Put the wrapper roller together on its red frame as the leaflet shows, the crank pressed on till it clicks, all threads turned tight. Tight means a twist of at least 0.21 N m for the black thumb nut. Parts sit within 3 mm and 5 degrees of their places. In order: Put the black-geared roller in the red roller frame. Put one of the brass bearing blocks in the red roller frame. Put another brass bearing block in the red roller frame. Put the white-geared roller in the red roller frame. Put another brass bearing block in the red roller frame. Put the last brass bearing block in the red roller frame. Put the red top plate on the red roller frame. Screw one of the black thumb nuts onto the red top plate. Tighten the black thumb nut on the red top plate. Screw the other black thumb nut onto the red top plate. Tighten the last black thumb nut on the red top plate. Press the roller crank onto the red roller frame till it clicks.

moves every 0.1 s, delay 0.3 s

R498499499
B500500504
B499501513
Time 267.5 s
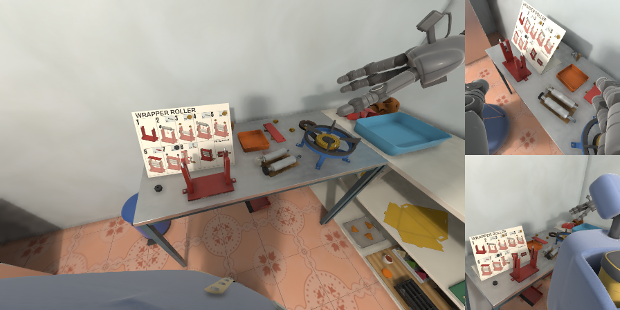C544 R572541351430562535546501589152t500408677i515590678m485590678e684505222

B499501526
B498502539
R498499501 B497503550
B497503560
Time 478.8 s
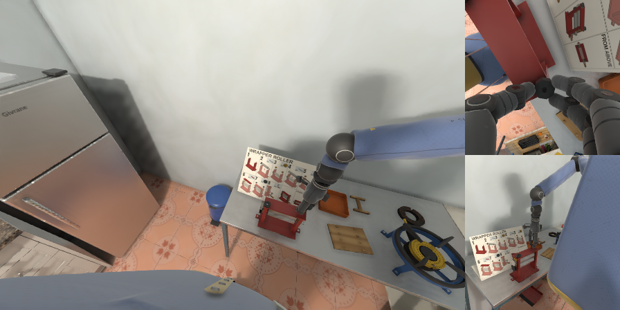C544 R580666336500600500578500563019t500479676i515521677m485520677e660520297

R499498500500538500500
R499498501500547499500e504508498
R499498501500548499500
R499499501500548500500e505508496
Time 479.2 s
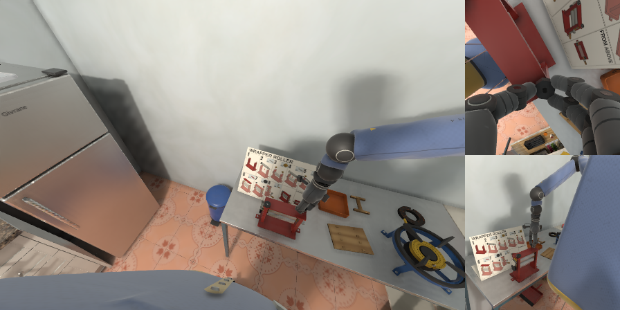C544 R580666336500600500585500553017t500480675i515521677m485519677e660521296

R500499501500549500500
R501498501500549499500
R501499501500548499500e506509496
R501499500500548500500
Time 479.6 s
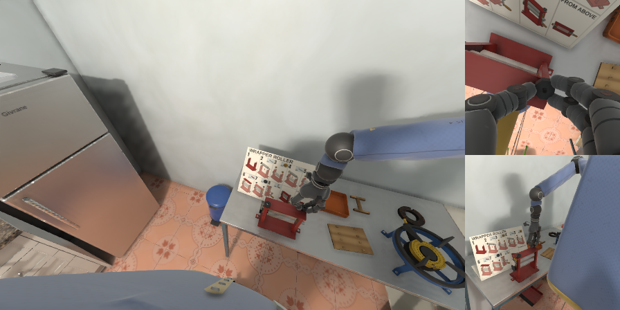C544 R580666337500600500599500485017t500480675i515520677m485518677e662524296

R501499500500549500500e505508495
R502499500500549499500
R502499499500549499500
R502499499500548499500e507508494
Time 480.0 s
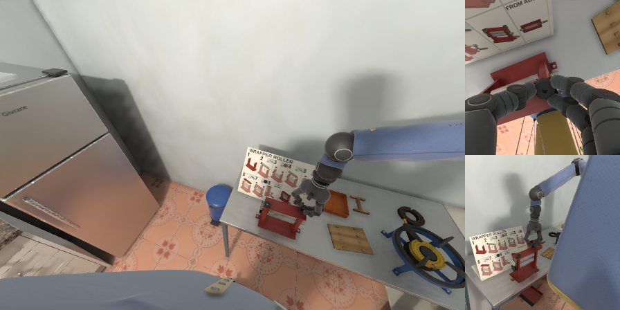C544 R580667337500600500563500423017t500480675i515520677m485518677e664528295

R502499498500548499500
R502499498500549499500e504507496
R502499498500549500500
R502499497500549500500
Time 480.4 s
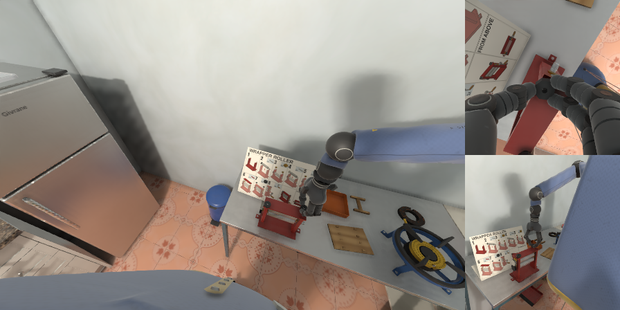C544 R580667338500600500487500401017t500480675i515520677m485519677e665532293

R501499497500549499500e504507496
R501499497500548499500
R500499496500548499500e504507496
R500499496500548499500e503507497
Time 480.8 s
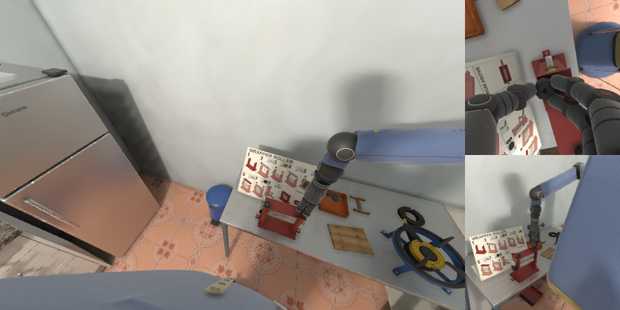C544 R581667338499600500424499435017t500480675i515520677m485519677e667535292

R500499496499548500500e503507496
R499499496500549500500e504508495
R499499496500549499500e504508496
R498499497500548499500e502508498
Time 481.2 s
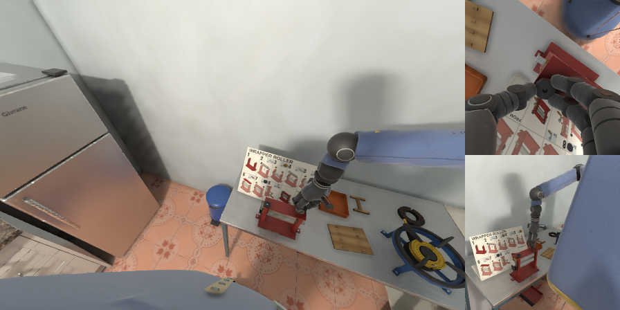C544 R581667337500600500400500502017t500480675i515521677m485519677e668537291

R498499497499548499500
R498499497499549500500e502509497
R498499498500548500500i500476490
R497499498500548499500t500517493i500486495m500488496e503505498
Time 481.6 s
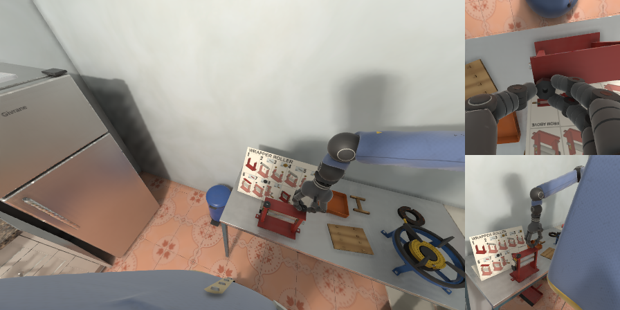C544 R581666337500600500420500561017t500480675i515521677m485519677e668539290

R497499499500548499500t500502500i500498500m500499500
R497499499500542499500t500499500i500501500m500501500
R498499499500525500500t500498500i500503500m500502500
Rt500497499i500503499m500503499
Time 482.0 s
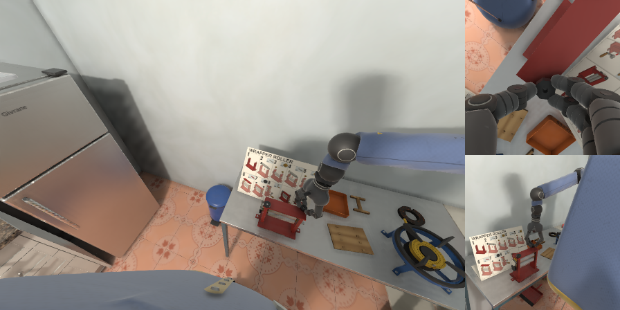C544 R581667336500600500490500599018t500480675i515521678m485519677e669543290

Rt500495500i500505500m500505500
Rt500494500i500505500m500507500
Rt500495501m500505501
Ri500501501
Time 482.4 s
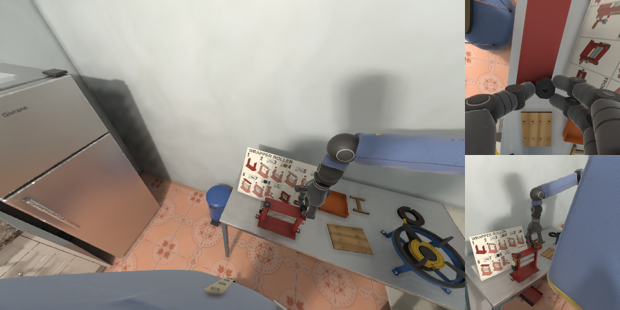C544 R580667336500600500521500598024t500477675i515525678m485522677e669545290

hold
R498498500i500499500
hold
R498499499
R498499499
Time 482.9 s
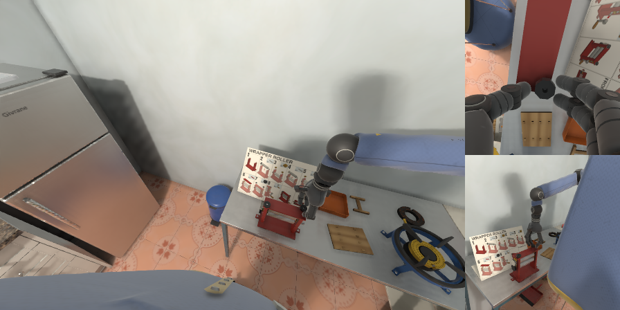C544 R580667336500600500521500598034t500471676i515528678m485528678e669545290

hold
R499499499500486500500e499498499
R499499499500466500500
R500498500500455500500e501494498
R500498500500453500500
R500499500500452500500
